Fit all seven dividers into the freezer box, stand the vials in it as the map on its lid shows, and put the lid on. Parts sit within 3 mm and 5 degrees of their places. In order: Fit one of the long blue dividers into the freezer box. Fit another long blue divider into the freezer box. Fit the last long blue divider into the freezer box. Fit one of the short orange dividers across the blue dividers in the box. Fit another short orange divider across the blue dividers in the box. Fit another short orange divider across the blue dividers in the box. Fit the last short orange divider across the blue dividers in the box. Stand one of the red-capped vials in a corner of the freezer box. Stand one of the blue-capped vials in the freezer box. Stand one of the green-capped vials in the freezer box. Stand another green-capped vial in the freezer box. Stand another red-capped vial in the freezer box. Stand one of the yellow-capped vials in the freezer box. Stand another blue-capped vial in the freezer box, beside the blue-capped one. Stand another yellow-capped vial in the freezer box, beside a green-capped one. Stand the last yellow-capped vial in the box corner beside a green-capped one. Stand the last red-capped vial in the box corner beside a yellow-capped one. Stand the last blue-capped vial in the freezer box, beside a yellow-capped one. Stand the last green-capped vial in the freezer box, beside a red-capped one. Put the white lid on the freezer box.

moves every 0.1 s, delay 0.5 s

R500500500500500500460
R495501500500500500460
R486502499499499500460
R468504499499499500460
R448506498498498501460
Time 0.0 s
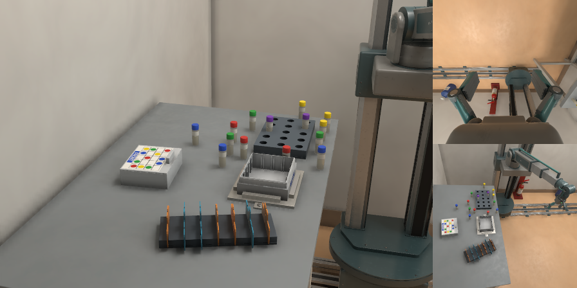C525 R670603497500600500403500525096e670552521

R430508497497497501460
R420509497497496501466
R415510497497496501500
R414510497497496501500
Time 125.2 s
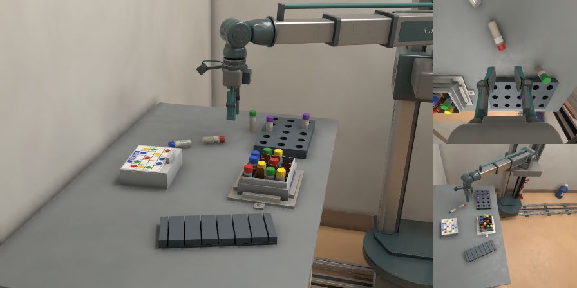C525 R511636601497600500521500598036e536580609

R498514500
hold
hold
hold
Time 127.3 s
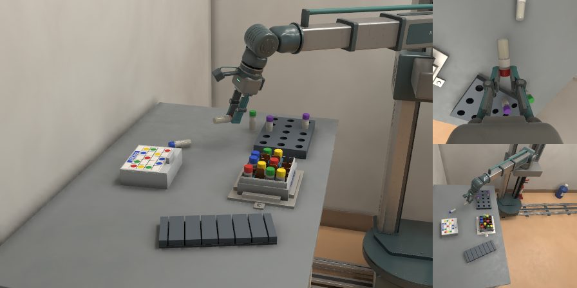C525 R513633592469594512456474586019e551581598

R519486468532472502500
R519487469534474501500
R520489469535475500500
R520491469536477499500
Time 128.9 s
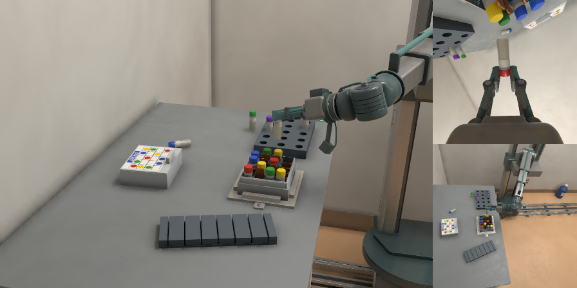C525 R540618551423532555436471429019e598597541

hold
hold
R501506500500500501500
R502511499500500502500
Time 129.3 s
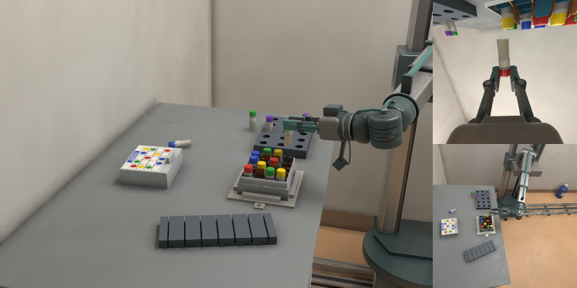C525 R545621544420516558441499419019e604607531

R502517499
R501519499
R500520500
R500521500
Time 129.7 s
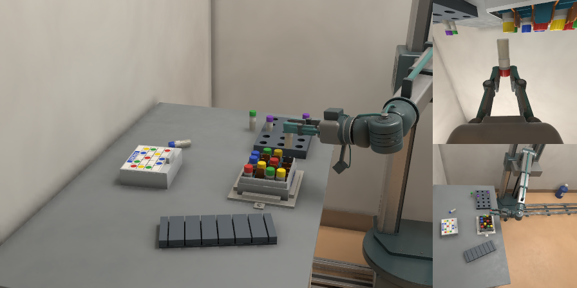C525 R545622544420516558441500419019e604609531

R500521500
R500520500
R500520500
R500520500
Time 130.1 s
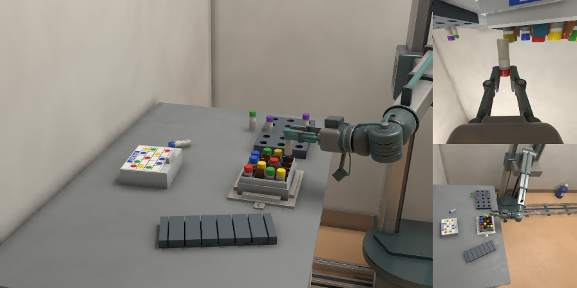C525 R546627543420514558441499419019e605614530

R500518500
R500514500500500500510
R500509500500500500508
hold
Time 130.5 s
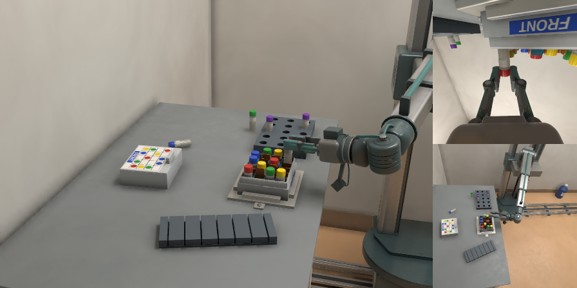C525 R546634543420514558441499419019e605620530

hold
hold
hold
hold
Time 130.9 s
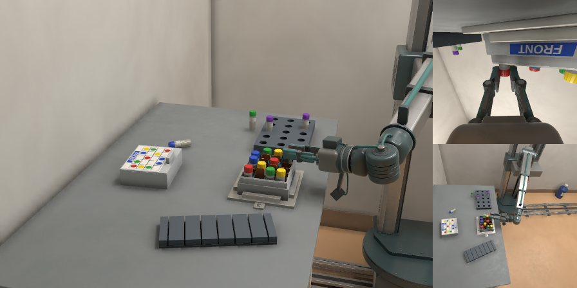C525 R546639543420514558441499419019e605625530

hold
hold
hold
R500498500
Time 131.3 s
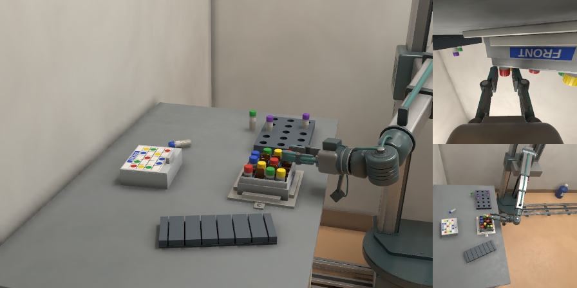C525 R546640543420514558441499419027e605626530

R500491500
R499483500499500500509
R494476504495501500500
R487474508489503500500
R476479515479506500500
R466487521470508500500
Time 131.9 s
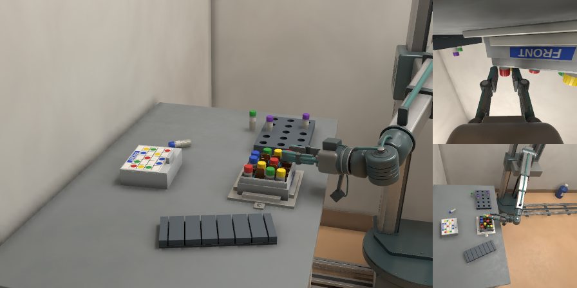C525 R546640543420514558441499419027e605626530

R460494525465511500500
R457497526463513499500
R457499526464516499500
R457499526465518498500
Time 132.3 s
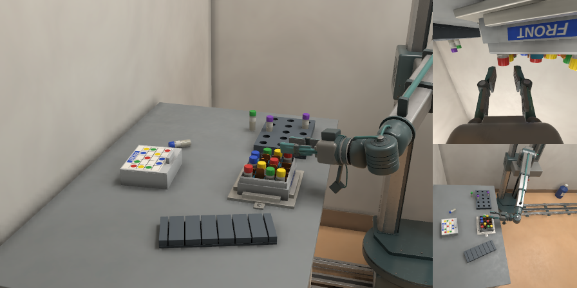C525 R544633544421517558440495420036e603619531

R458501526466520498500
R458501526467522497500
R458502526469524497500
R457503526471525496500
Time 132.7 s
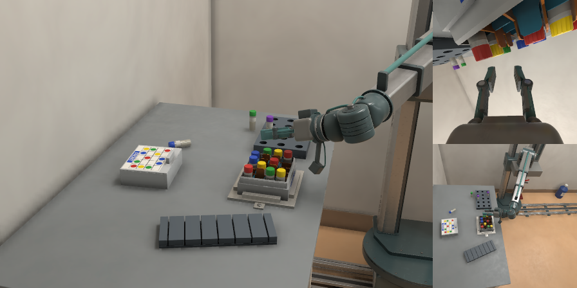C525 R532630551428539557432469434036e589605538

R457504526472527495500
R458505526474528494500
R458506526475530493500
R458507526477531492500
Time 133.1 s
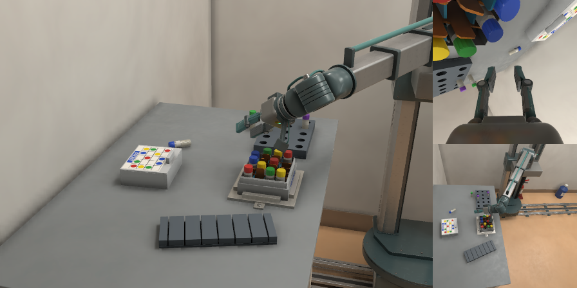C525 R518630560441563551419452467036e569594547

R458508526479532492500
R458509526481533491500
R458510526483534489500
R458511526485534488500
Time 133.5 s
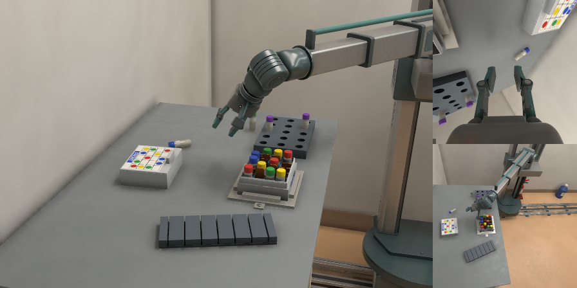C525 R503632568460581542412453509036e546586558

R458512526487534487500
R458513526489534486500
R459514525492533485500
R463517523494531485500
